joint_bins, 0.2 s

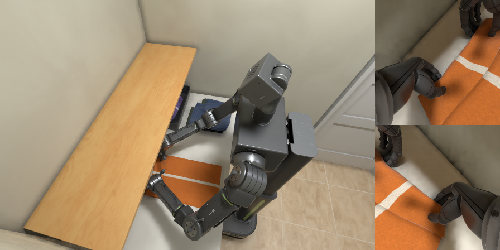R joints 32 5 -50 66 12 -59 39, 545 9 16, -14 6 -99, 98 16 -12, 29, tips 13 18 104, 18 59 105, 4 60 105, -10 60 102, -23 62 92. L joints 27 31 -47 82 30 -53 30, 529 164 16, -13 -6 -99, -98 17 12, 23, tips 13 -22 104, 18 -56 105, 3 -58 105, -11 -60 102, -23 -62 92. Torso joints 841. Base. Camera 197 485 1134, 16 -57 -81, -97 -24 -3

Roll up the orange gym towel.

128 128 128 128 128 128 128 17 129 137 126 128 122 127 128 125 127 128 126 128 128 126 128 128 128 128 128 128 128 128 29 129 120 126 128 133 127 128 131 127 128 134 128 128 133 128 128 128 128 128
